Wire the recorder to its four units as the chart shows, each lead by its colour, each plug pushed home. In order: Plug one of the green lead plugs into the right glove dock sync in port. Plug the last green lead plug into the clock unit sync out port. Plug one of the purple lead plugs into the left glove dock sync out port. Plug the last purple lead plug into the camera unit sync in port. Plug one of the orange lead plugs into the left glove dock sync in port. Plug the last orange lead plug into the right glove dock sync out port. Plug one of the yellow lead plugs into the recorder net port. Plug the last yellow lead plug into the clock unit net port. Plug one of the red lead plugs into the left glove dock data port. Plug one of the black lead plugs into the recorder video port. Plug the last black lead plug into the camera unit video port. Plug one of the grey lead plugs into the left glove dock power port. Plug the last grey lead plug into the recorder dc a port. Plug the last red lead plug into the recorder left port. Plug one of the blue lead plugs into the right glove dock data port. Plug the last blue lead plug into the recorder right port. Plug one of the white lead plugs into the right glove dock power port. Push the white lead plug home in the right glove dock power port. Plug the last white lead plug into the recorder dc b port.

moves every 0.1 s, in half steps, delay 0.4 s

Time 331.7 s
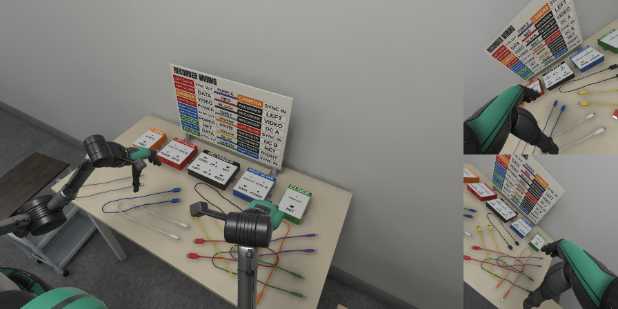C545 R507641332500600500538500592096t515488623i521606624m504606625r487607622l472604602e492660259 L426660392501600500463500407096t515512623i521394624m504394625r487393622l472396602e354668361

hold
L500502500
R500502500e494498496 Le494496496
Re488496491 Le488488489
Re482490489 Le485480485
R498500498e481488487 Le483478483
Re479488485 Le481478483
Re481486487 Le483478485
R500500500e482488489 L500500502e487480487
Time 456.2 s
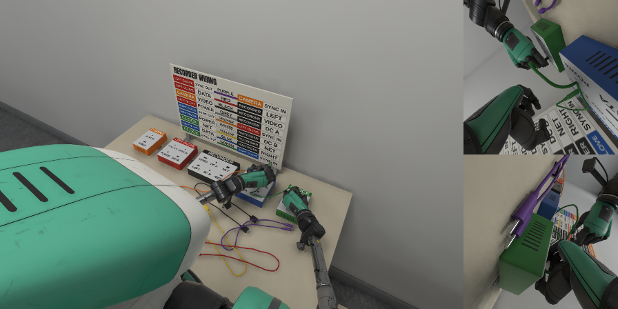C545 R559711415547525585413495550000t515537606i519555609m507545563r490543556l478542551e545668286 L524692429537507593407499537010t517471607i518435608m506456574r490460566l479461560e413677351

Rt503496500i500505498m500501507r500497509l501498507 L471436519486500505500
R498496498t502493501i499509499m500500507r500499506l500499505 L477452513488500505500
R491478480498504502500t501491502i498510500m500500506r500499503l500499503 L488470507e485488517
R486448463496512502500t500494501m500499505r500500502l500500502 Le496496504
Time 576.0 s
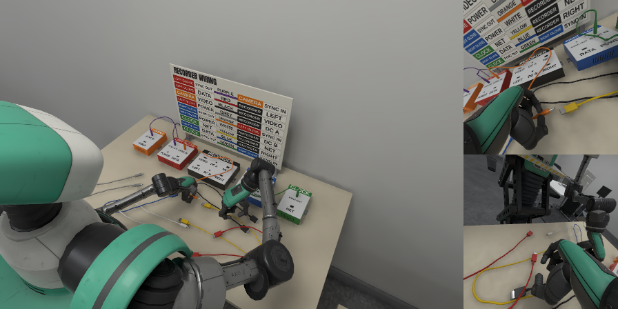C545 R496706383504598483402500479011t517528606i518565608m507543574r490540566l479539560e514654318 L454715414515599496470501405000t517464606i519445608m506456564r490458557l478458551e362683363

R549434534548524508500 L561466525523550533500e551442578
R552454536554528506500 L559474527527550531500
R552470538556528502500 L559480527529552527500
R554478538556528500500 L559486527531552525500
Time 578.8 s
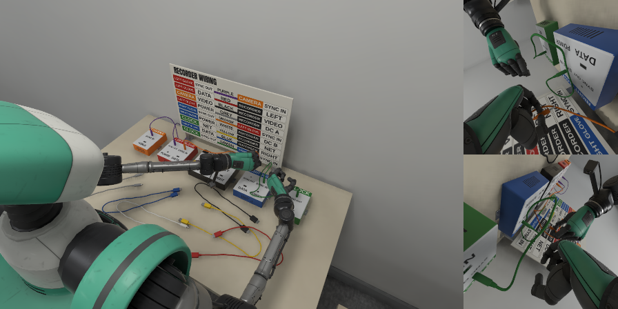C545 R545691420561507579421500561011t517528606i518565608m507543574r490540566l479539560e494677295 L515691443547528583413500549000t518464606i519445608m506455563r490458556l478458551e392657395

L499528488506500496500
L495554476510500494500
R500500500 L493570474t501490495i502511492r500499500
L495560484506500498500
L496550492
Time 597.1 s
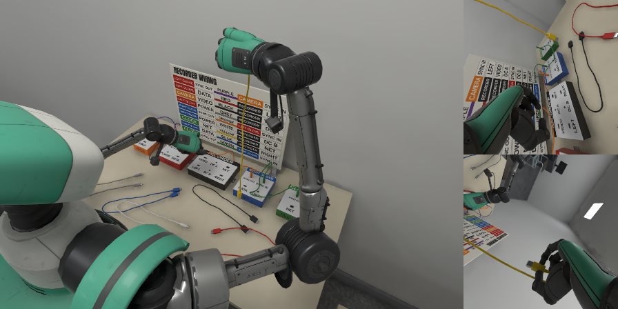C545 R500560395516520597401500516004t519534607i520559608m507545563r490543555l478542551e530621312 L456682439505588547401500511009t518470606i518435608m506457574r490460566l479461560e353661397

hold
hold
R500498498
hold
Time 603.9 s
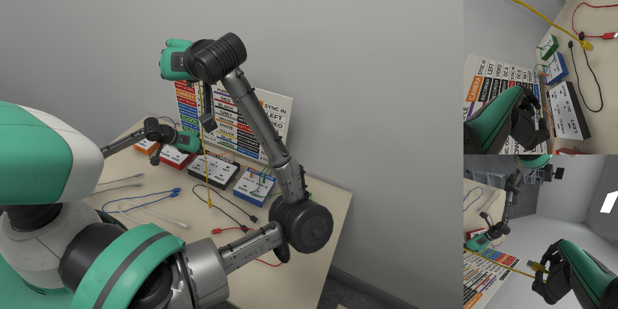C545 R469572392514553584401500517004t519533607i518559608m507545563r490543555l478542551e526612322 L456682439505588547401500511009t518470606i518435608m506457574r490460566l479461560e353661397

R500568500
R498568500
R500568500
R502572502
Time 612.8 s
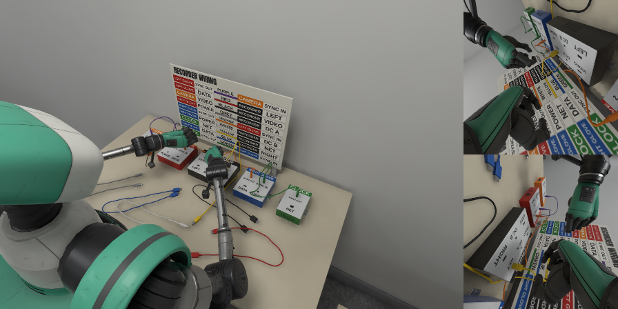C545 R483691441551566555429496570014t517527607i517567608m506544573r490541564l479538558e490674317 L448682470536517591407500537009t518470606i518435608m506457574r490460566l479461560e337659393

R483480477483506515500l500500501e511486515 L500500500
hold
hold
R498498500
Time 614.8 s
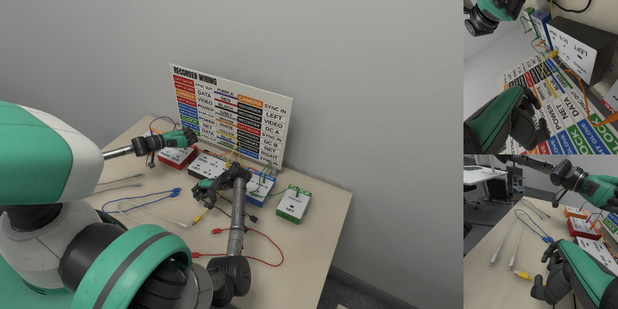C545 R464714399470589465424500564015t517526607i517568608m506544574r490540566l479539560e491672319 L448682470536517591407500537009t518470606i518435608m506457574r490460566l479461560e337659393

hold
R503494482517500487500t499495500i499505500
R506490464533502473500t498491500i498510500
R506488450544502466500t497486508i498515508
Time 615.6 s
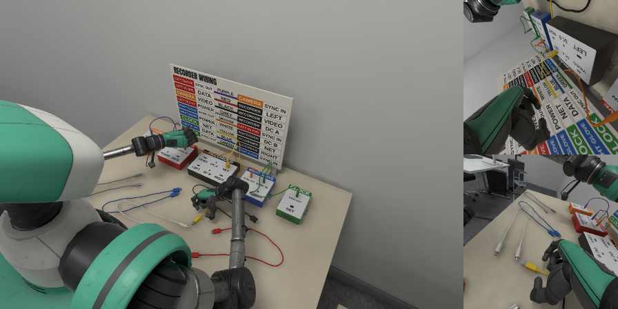C545 R465718394480595476424500565025t516520607i516575608m506544574r490540566l479539560e494674311 L448682470536517591407500537009t518470606i518435608m506457574r490460566l479461560e337659393

R500520494t500499501
R500512500502500498500t500499501
hold
R496502504
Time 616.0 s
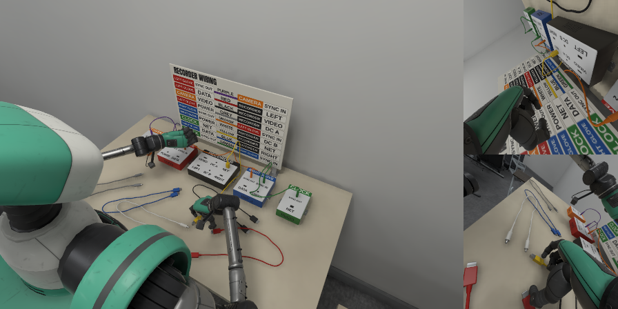C545 R466720387499600499424500565042t515508618i515586620m506544574r490540566l479539560e497676292 L448682470537517591407500537009t518470606i518435608m506457574r490460566l479461560e337659393

R492502508498500500500i500501501
R490504510
R490506510
R490506508
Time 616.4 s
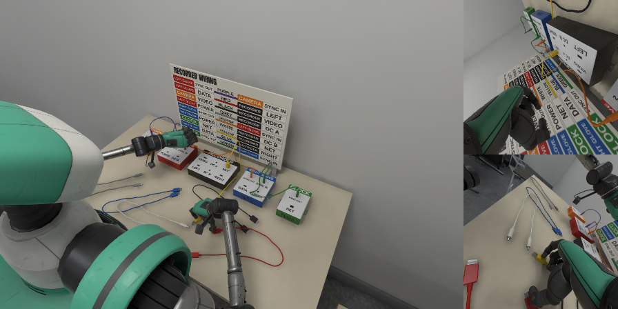C545 R466721387500600501424500565043t515507619i515586619m506544574r490540566l479539560e496676290 L448682470536517591407500537009t518470606i518435608m506457574r490460566l479461560e337659393

R492504506
R496502504
Ri500499500
R498492502
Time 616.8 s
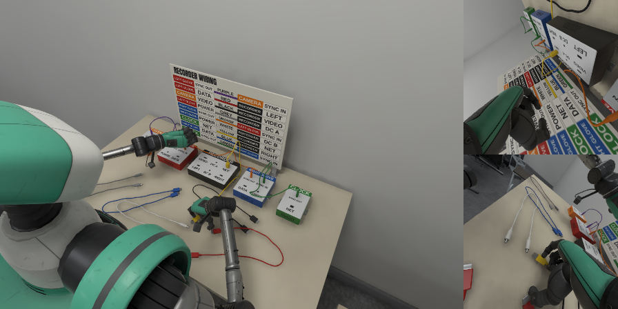C545 R464722389500600500424500565044t515507619i515588620m506544574r490540566l479539560e495677293 L448682470536517591407500537009t518470606i518435608m506457574r490460566l479461560e337659393

R496484502
R496486502
hold
hold
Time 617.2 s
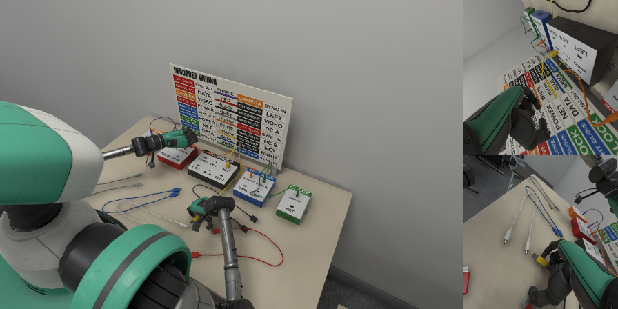C545 R463723389500600500424500565043t515507619i515587620m506544574r490540566l479539560e495677293 L448682470536517591407500537009t518470606i518435608m506457574r490460566l479461560e337659393

hold
R502482504488500509500t500505493i500495491
R502468510475500521500t501511487i501489487
R501476528467500529500t501511488i501489489
R498498542461500530500t502510493i502490495
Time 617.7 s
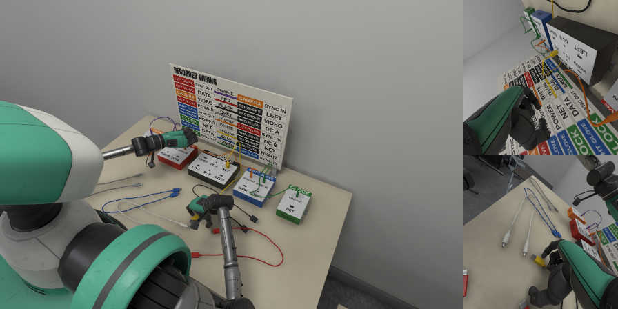C545 R463721390500600500424500565043t515507619i515587620m506544574r490540566l479539560e495677294 L448682470536517591407500537009t518470606i518435608m506457574r490460566l479461560e337659393

R496514552461498532500t501507498i501494499
R496518552463498530500t501503500i501495500
R497512534477500519500t500501500i500497500
hold
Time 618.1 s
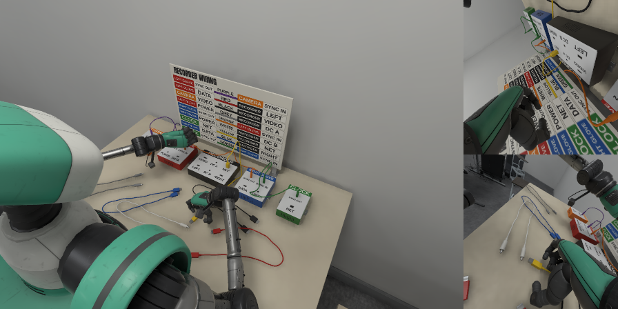C545 R462717392485597483424500565027t516518607i516575608m506544574r490540566l479539560e494675307 L448682470536517592407500537009t518470606i518435608m506457574r490460566l479461560e337659393

Rt500501500
Ri500498500
Rt500505499i501494498m500500498r500501498l500500498
Rt500501500i500499500m500499500r499500500l501500500
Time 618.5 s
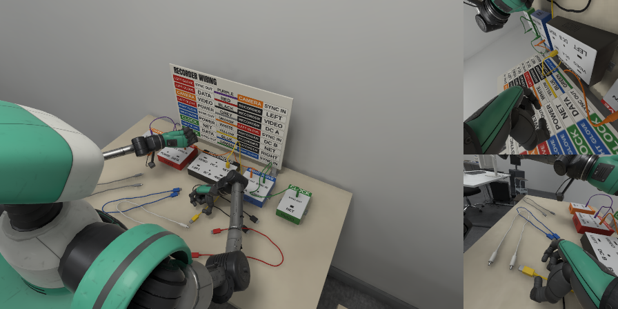C545 R461719400469587463423500564019t517523606i517569608m506544574r490540566l479539560e490671322 L448682470536517591407500537009t518470606i518435608m506457574r490460566l479461560e337659393

R496512492t501501500i500501500m500500501
R487528477r500500501l500500501
R481538469
R485536475500502500500
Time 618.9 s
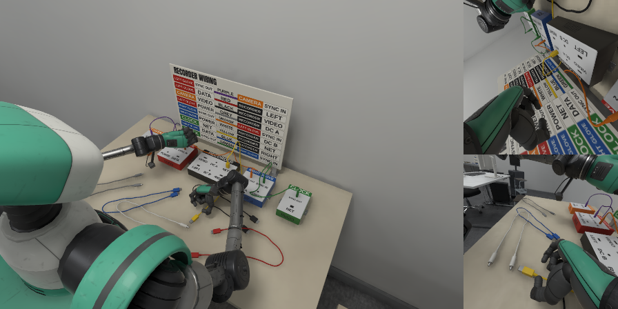C545 R461719400469588463423500564016t517524606i517567607m506544574r490540566l479539559e490671322 L448682470536517591407500537009t518470606i518435608m506457574r490460566l479461560e337659393

R493528486
R496522494
R500514500
R500506500
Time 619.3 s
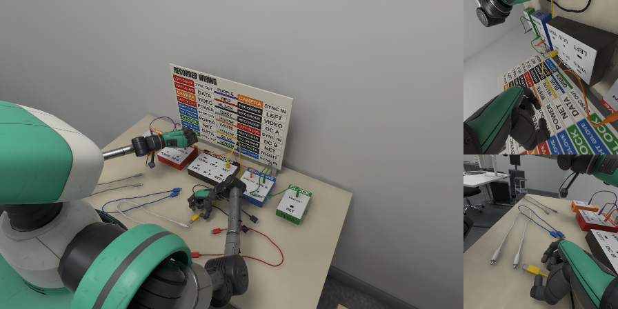C545 R459725396469588463423500564016t518525606i517568607m506544575r490540566l479539560e489674317 L448682470536517591407500537009t518470606i518435608m506457574r490460566l479461560e337659393

Rt498501501
hold
hold
Rt499505501i500496501
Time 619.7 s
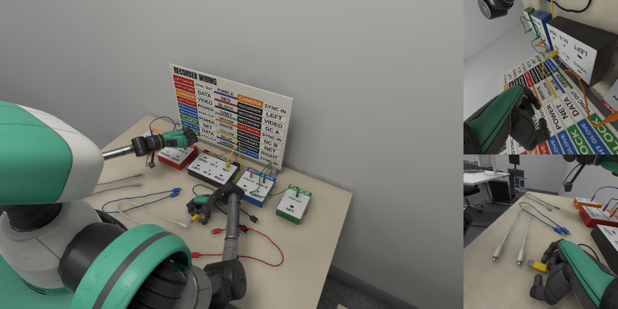C545 R458728395469588463424500565016t519525606i517568607m506544575r490540566l479539560e488674317 L448682470536517591407500537009t518470606i518435608m506457574r490460566l479461560e337659393

Rt499505500
Ri500495500
Ri501495500
Ri501495500
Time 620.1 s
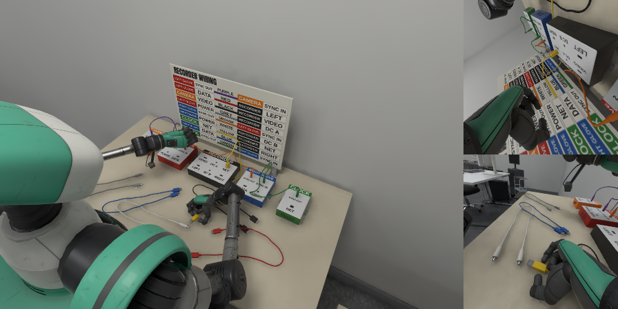C545 R458728395469588464424500565015t519526606i517568607m506544575r490540566l479539560e488674317 L448682470536517591407500537009t518470606i518435608m506457574r490460566l479461560e337659393

Rt499502500i500495500
R500502498t499503500i500495500
R500496498i500495500
R500488498t499500500i500499500
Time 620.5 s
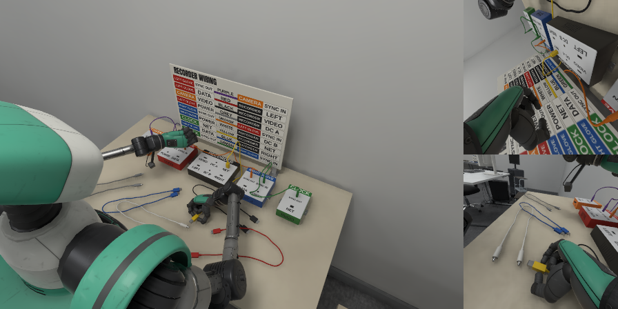C545 R458728395469588464424500565008t518530606i518562608m506544575r490540566l479539560e488674317 L448682470536517591407500537009t518470606i518435608m506457574r490460566l479461560e337659393

R500476500t500504499i501496498m500500498r500500498l500500498
R500470500t500505498i501495497m500500497r500500497l501500497
R500466500t500504498i500496498m500500497
R500472500m500500497r500500497l501501497
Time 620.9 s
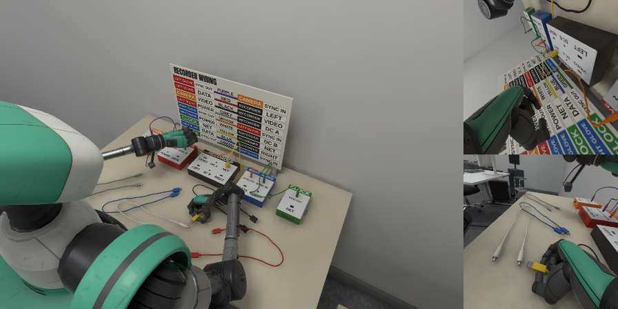C545 R458728395469588464424500565005t518532606i518559608m506544575r490540566l479539560e488674317 L448682470536517591407500537009t518470606i518435608m506457574r490460566l479461560e337659393

Rt500503499i501496498m500500497r500500497
Rm500500497l500500498
Rm500500497r500501498l500501498
hold
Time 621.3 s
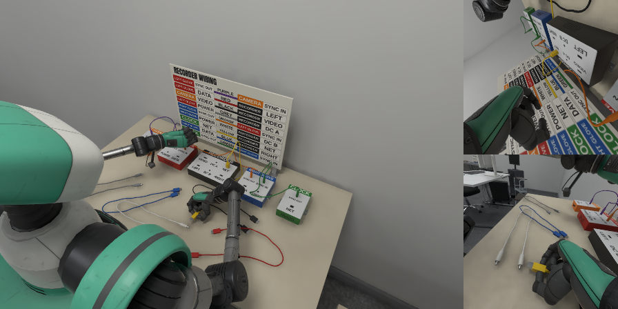C545 R458723395469588464424500565004t518533606i518559608m506544572r490540563l479539557e490674316 L448682470536517591407500537009t518470606i518435608m506457574r490460566l479461560e337659393

R500480500
R500448500
R502422500m500500499r499501499
R500414498
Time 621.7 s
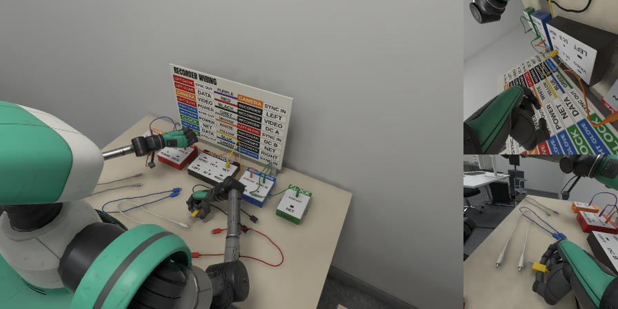C545 R458721395469588463424500565004t518533606i518559608m506544568r491541560l479540554e490674316 L448682470536517591407500537009t518470606i518435608m506457574r490460566l479461560e337659393

R500432498t501504498i501495498m500500498r499501498l500500499
R500466500498498502500i501494497m500501498l500501498
R500492500t501505497m500501498r500501498
Rt500503499i500496498m500501498
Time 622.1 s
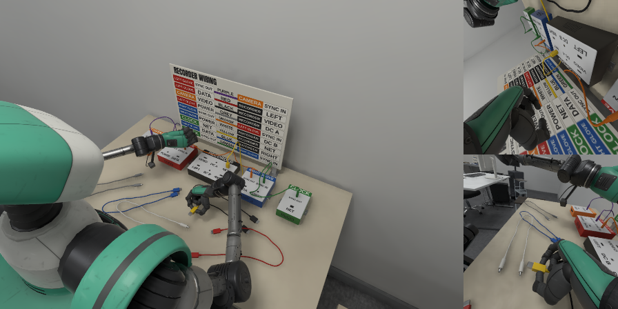C545 R458710395469588464424500565004t518533606i518559608m506544567r490541559l479541554e492673315 L448682470536517591407500537009t518470606i518435608m506457574r490460566l479461560e337659393

Rm500500499
Rm500499501r500500501l500499501 B500497500
R500498500 B500487500
B499473499
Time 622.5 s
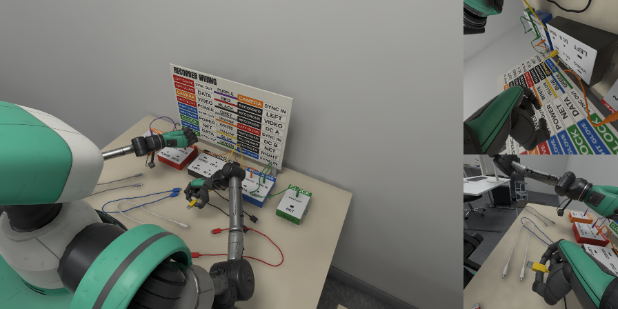C545 R458703395469587463424500565004t518533606i518559608m506545565r490542557l478542552e493672316 L448682470536517591407500537009t518470606i518435608m506457574r490460566l479461560e337659393

B499461499
B499452499
B499447499
B498447498
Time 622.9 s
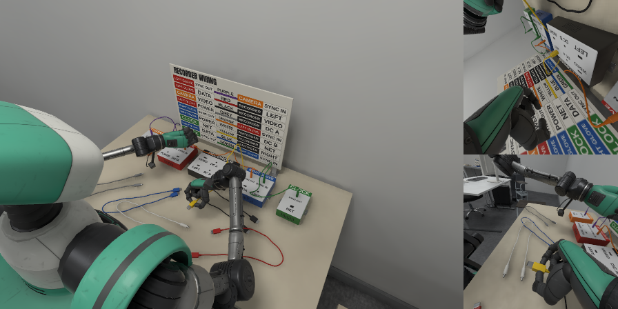C545 R460703394469587463424501564004t518533607i518559608m506544565r490542558l478541553e497672314 L449683469537517591407500537009t518470606i518435608m506457574r490460566l479461560e341659391

B498453498
B499461499
B500474500
B500487500
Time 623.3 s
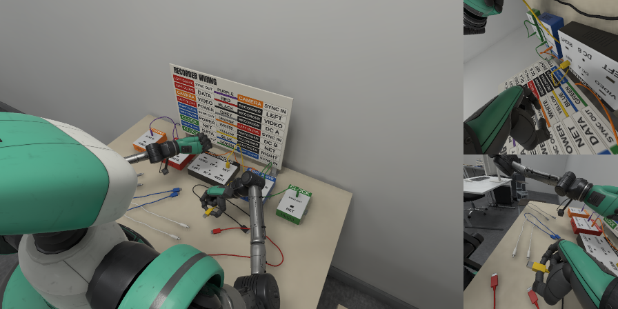C545 R476703384468587463424500565004t518533607i518559608m506544565r490542558l478541553e510672306 L466682459537517591407500537009t518470606i518435608m506457574r490460566l479461560e354659383

hold
hold
hold
hold
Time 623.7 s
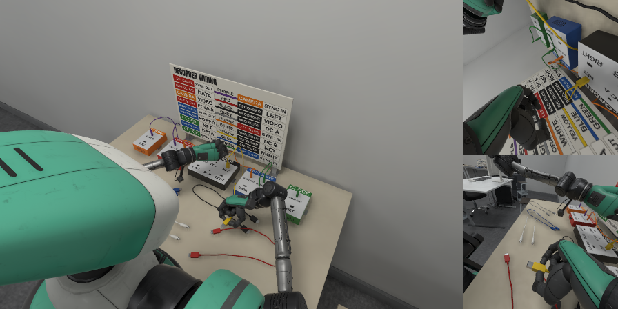C545 R491703375468587463424499565004t518533607i518559608m506544565r490542558l478541553e525672297 L481682450537517591407499538009t518470606i518435608m506457574r490460566l479461560e369659374

hold
hold
hold
hold
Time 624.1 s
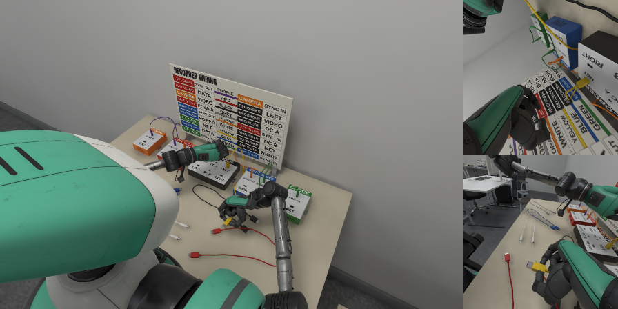C545 R490703375468587463424500565004t518533607i518559608m506544565r490542558l478541553e525672297 L480682451537517591407500538009t518470606i518435608m506457574r490460566l479461560e369659374

R531472513519498485500t500504497i501495497
R563448527539494468500t500505497i501494497m500501499r500500499l501501499
R583450534552492460500
R581474534554492460500m500501498r500501498
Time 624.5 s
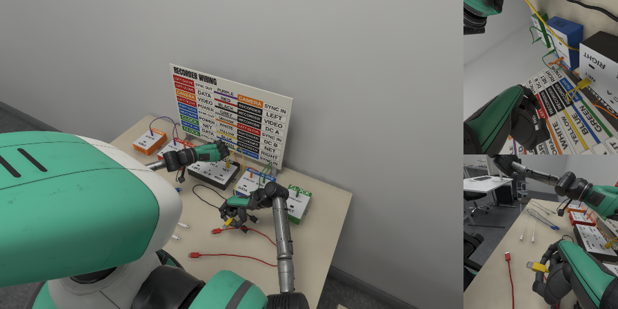C545 R490703375468587463424500565004t518533607i518559608m506544565r490542558l478541553e525672296 L481682450537517591407500538009t518470606i518435608m506457574r490460566l479461560e369659374

R583486534554492460500l500500499
R583490534554494460500 L506500494
R583494534556494460500 L540500464502500498500
R583496534558492462500 L579500431506500498500
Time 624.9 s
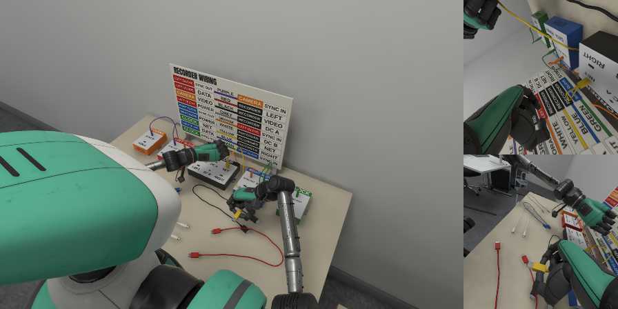C545 R504696381489599487421500562004t518533606i518559608m506545564r490542557l479542552e533669293 L481682450537517591407500538009t518470606i518435608m506457574r490460566l479461560e369659374

R583496534558492462500t500506497i501492496 L600502412508498498500
R585498534558494462500t501507497i502491496 L604502408508498496500
R583498534558494464500t501508496i502490495 L602510408508498496500
R581500534558492466500t501510495i502489494 L598522414508500496500
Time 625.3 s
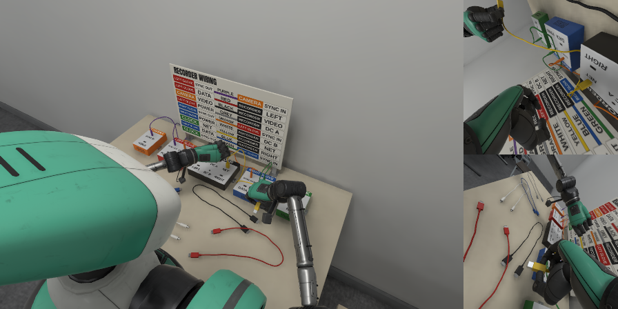C545 R519694388514597520419500558004t518533606i518559608m506545563r490543556l478542551e537668287 L483682448537517591407500538009t518470606i518435608m506457574r490460566l479461560e371661373

R579498531557492468500t501511494i502489493 L581544429506500498500
R575500529553494470500 L560560447504500498500
R549500518535498479500 L533546469
R520500507 L511520488
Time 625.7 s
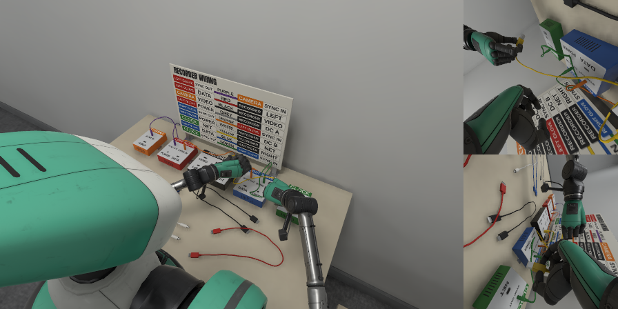C545 R539692398537571560415500553004t518533606i518559609m506545563r490543556l478542551e539669275 L506683427537510592407500537009t518470606i518435608m506457574r490460566l479461560e393679356

Rt501509496i502490495
Rt500505497i501493496m500500499r500500499
Rt500504498i501494497
hold
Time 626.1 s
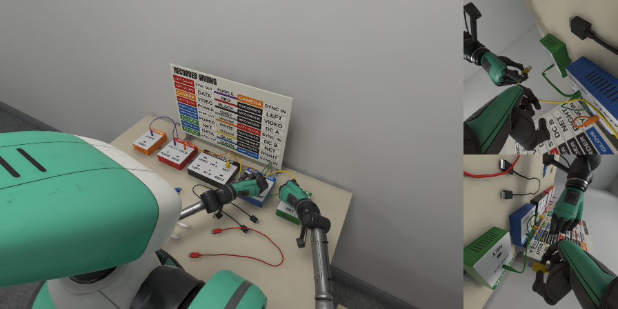C545 R552691403545542579413500549004t518533606i518559608m506545563r490543556l478542551e539669272 L517692418537507593407500537009t518470606i518435608m506457574r490460566l479461560e403683345

hold
R502536500504498506500e484512501
R502568500508496510500
R502578500507498512500t500505498
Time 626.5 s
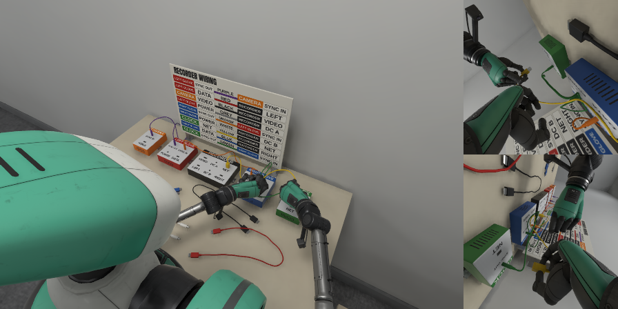C545 R552691403545542579413500549004t518533606i518559608m506545562r490543556l478542551e539669272 L517692418537507593407500537009t518470606i518435608m506457574r490460566l479461560e402683345

R502558500506500510500t500504498
R500540500504500506500
R500526498
R500512498500500502500
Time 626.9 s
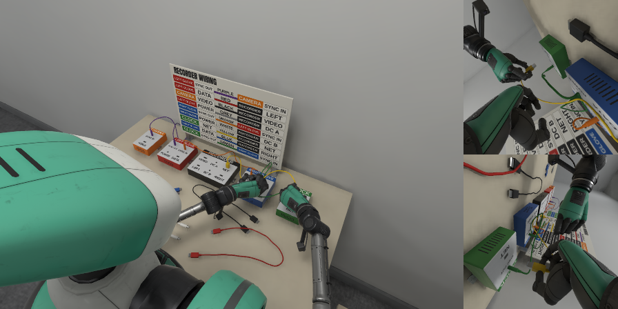C545 R552699403542542581412495548004t518533606i519559609m506545562r490543556l478542551e535672273 L517692418537507593407500537009t518470606i518435608m506457574r490460566l479461560e402683345

R500504500
hold
hold
R498500500500500498500
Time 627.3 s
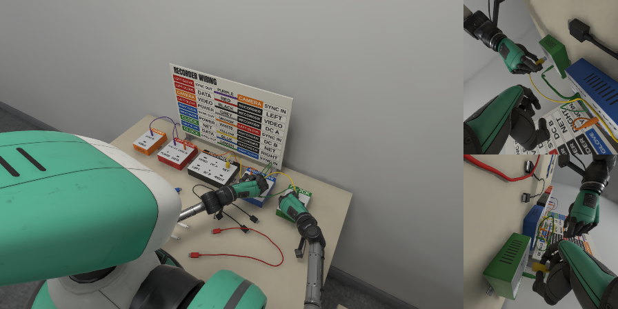C545 R552707403540541582413490547004t518533606i519559609m506545562r490543556l478542551e531674275 L517692418537507593407500537009t518470606i518435608m506457574r490460566l479461560e402683345

R498502500
R498504500502498498500
R500504500
R500508500500500500500
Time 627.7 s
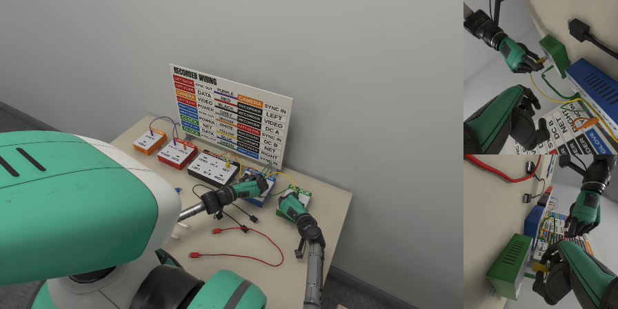C545 R552707403539542582413490548004t518533606i519559609m506545562r490543556l478542551e531674275 L517692418537507593407500537009t518470606i518435608m506457574r490460566l479461560e402683345

R502508500
R500506500
hold
Rt501506497i501493496
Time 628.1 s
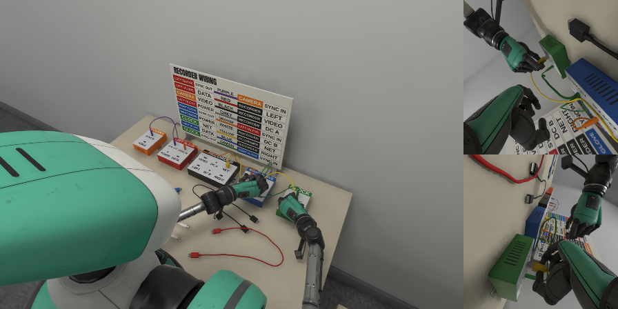C545 R552708403539541582412490547004t518533606i519559609m506545562r490543556l478542551e530675275 L517692418537507593407500537009t518470606i518435608m506457574r490460566l479461560e402683345

Rt502507497i501492496
Rt502508496i501491495
Rt502509495i502490494
Rt502512494i502487493m500500501
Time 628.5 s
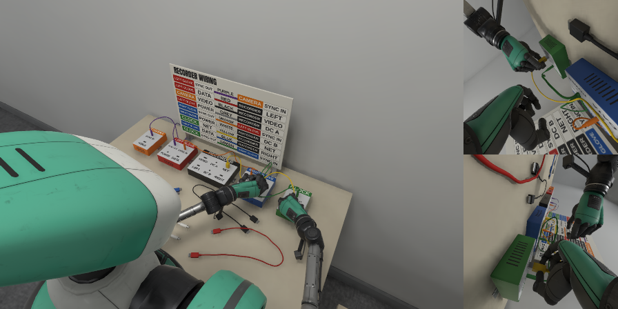C545 R552709403539541582412490547004t517533606i519559609m506545562r490543556l478542551e529675276 L517692418537507593407500537009t518470606i518435608m506457574r490460566l479461560e402683345

R500504500502500502500t503517491i504483489
R502506498504500506500t503517490
R502510498t503518490i504482488
R500514500
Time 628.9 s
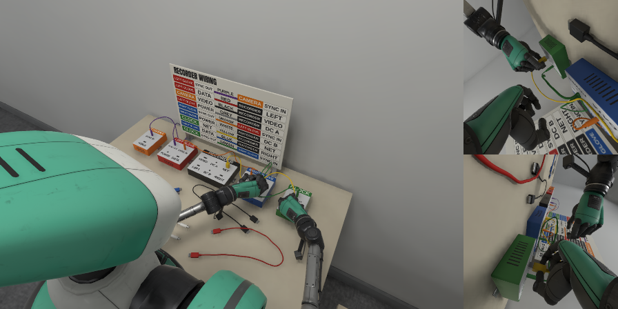C545 R552709403540541582412490547004t517533606i518559609m506545562r490543556l478542551e530675275 L517692418537507593407500537009t518470606i518435608m506457574r490460566l479461560e402683345

R500514500
R500518498
R500520498
R500522500 L502500500
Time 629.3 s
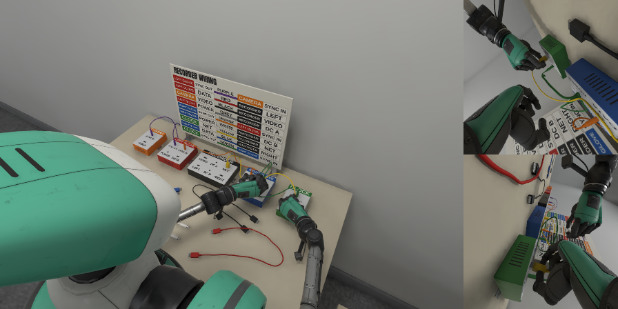C545 R552710403538541583413487547004t517533606i518559609m506545563r490543556l478542551e528676276 L517692418537507593407500537009t518470606i518435608m506457574r490460566l479461560e402683345

hold
hold
R500512498
hold
